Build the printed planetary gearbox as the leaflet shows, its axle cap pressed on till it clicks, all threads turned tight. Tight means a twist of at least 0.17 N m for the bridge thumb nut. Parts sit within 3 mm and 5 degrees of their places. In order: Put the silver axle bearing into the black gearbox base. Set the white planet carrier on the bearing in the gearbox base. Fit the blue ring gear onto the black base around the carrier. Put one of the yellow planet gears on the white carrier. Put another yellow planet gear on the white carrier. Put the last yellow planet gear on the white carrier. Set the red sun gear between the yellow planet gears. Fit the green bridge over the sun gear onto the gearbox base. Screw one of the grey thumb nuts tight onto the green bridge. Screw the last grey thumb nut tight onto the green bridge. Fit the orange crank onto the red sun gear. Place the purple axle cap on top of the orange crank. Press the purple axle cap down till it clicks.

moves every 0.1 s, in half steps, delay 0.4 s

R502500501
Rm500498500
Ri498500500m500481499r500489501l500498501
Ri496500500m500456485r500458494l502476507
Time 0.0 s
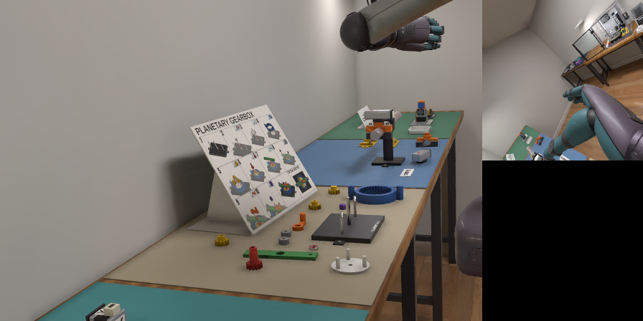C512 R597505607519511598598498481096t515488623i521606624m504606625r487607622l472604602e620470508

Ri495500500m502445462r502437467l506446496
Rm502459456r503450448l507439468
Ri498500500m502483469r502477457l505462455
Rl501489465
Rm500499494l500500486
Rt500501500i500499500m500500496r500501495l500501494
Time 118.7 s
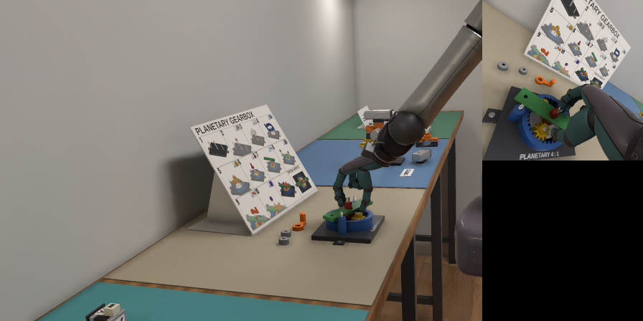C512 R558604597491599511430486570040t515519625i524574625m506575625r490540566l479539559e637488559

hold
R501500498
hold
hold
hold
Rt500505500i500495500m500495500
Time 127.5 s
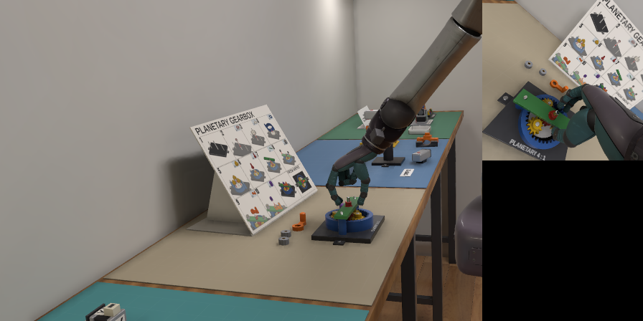C512 R555598598499600500407499537036t515521624i524572625m506572625r490540565l478540558e627481550

R424478463500422500500
R426488464500422500500
R429496463500422500500
R426502464500422500500
R425512462500422500500
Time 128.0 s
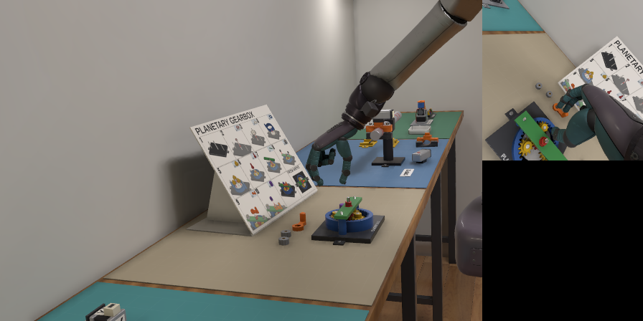C512 R542585591500600500400500498037t515521624i524573625m506572625r490540566l479540559e622481551

R423526461500422500500
R425546462500430500500
R432568465500442500500
R449582472500458500500
R469582481500474500500
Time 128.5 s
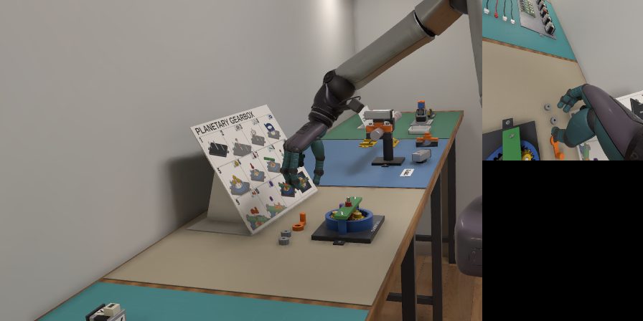C512 R527585584500600500416500446037t515521624i524573625m506572625r490540566l479540559e612491565

R484564491
hold
hold
hold
hold
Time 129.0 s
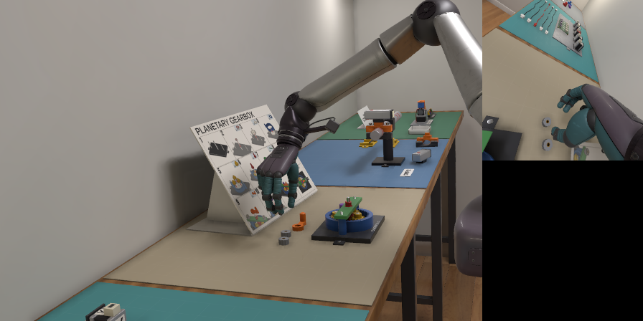C512 R515599578501600500439500421037t515521624i524573625m506572625r490540566l479540559e600504575

R501506498500498500500t500501500m500499500
R501514498500494500500t500505499i499497499m500497499r500500499
R501530498499488502500t500501500i499500500m500499500r501500500
R501542498499482502500t500504500i500498500m500498500
R501550498499484502500t500498500i500500501m500501500r500500501
R500550500t500499500i500499500
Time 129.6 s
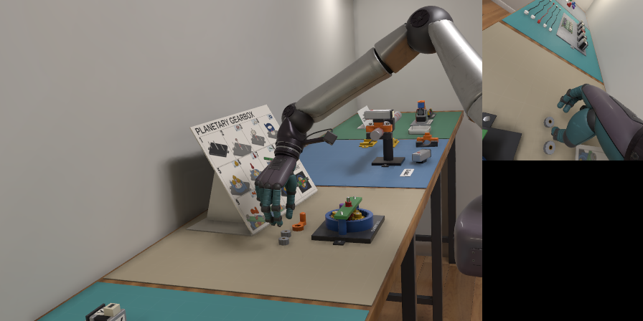C512 R515603578501600500440500420036t515521624i524573625m506572625r490540566l479540559e598506576

R501542498m500501500
R501532498
R503518499
hold
hold
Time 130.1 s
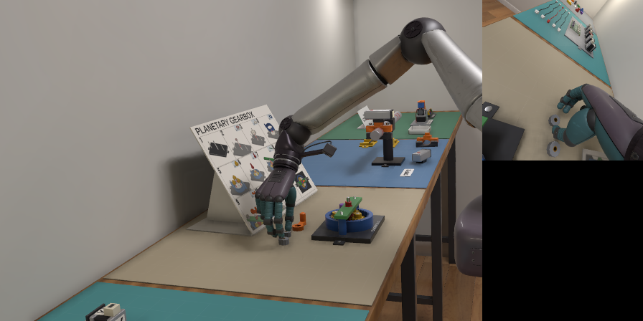C512 R514611578500600499448499415033t515523624i524571625m506571625r490540566l479540559e596513580

hold
hold
Rt500504500i500496500m500495500
hold
Rt500504500i500496500m500495500
Rt500504500i500496500m500495500
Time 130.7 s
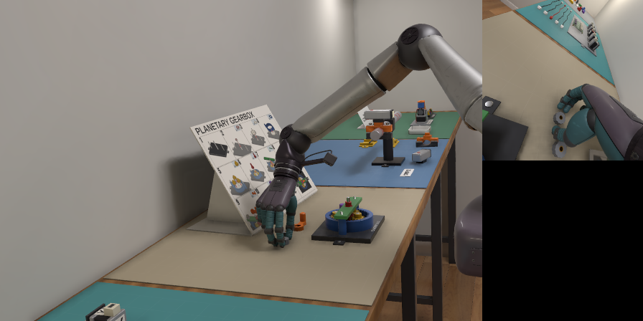C512 R515615578500600500448499415033t515523624i523571625m506571625r490540566l479540559e595514581

Ri500496500m500495500
Rt500503500i500496500m500495500
Rt500504500i500496500m500495500
Rt500499500i500496500m500501500
R501500498i500495500
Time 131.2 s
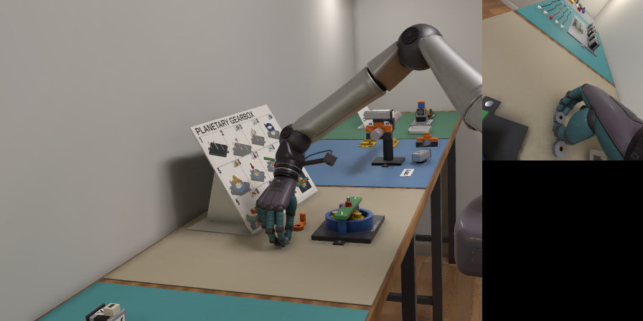C512 R515615578500600500448500415021t515528624i523565625m506564625r490540566l479540559e595514581

Rt500506498i500499499m500496498r500500499
Rt501513497i499498499m500493498r500500497l500500498
Rt501511498m500495499
R501496498t501511498i499497499m500495499r500500497l501500497
R501490498i499495499m500494498r500500497
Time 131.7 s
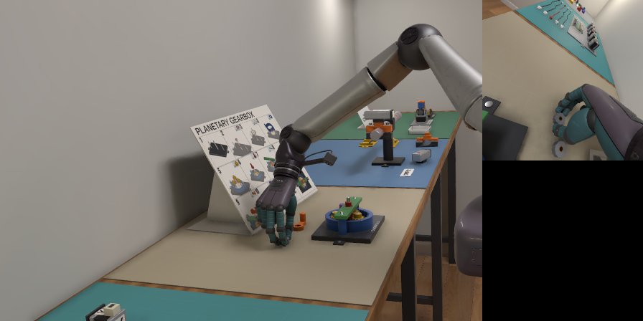C512 R515615578500600500448499415019t515527624i524560626m506562625r490540566l479540559e595514581

R501482498t501511497r500500497l501501498
R501470498i500495498r500500497l500500498
R501462498t501512497m499493497r500500497l500500498
R501456498l500500498
R503462499r500501497l500501498
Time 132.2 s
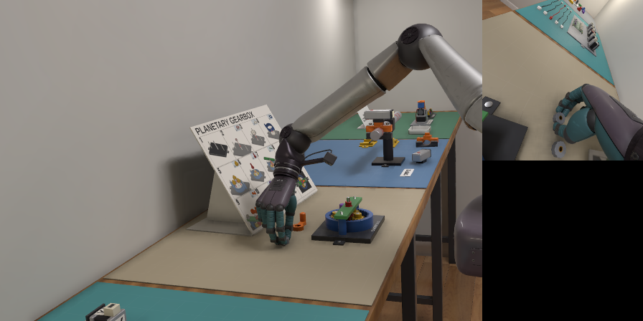C512 R515614578500600500448499415017t515529624i523562626m507561626r490540562l479540556e595513580

R503474499
hold
Rr499501499l500501498
hold
hold
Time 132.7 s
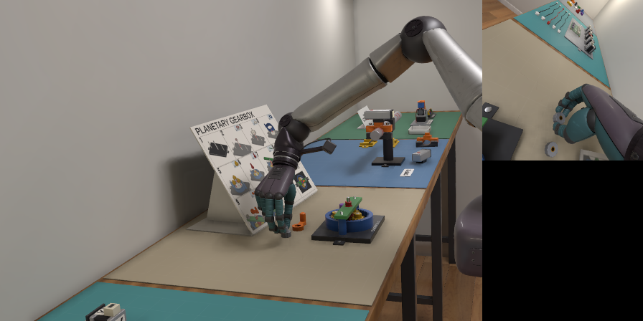C512 R515607578500600500448500415017t515530624i524561625m506561626r490541558l479541553e597509578

R504480500500498500500r500502499
R512462499500494500500
R529444500502484501500
R548440500502474501500
R570446501501458503500
R585458501501444503500
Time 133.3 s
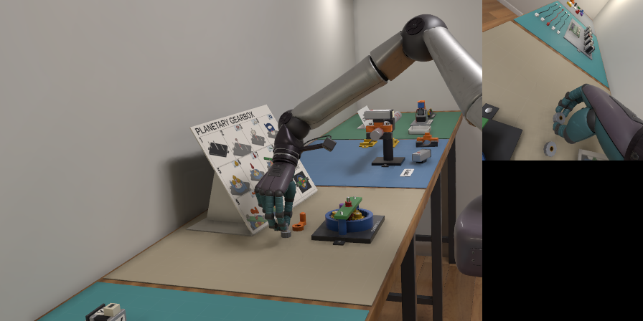C512 R515605578500600499448499414017t515530624i524561625m506561626r490543556l478542551e598508578

R591472502501436503500t501513496i499494498m500492496
R594484501503432503500t501514496
R596492502500430504500
R598500501500432504500
R587510502499442502500
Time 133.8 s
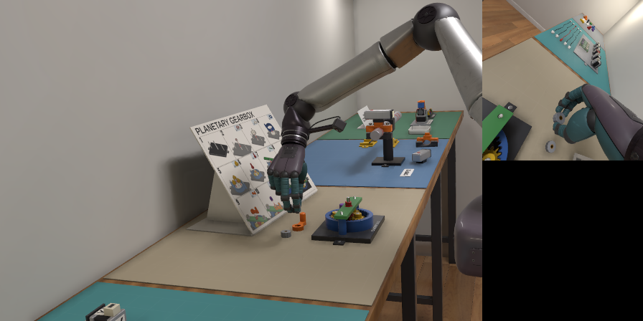C512 R526595579498600500471500404017t515530624i524561625m506561625r490543556l478542551e605503576

R570518501499458502500
R544516500500474500500
hold
hold
hold
